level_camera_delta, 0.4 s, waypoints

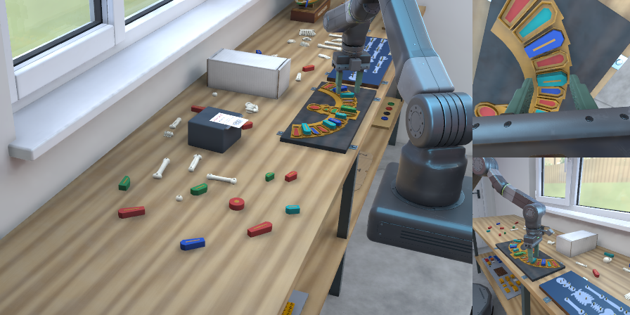R 384 786 1983, 0 100 0, 98 0 19, 52. Base. Camera 833, 2 47 88, 100 -3 0

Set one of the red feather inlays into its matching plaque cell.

R422464482504501500507 B500500500
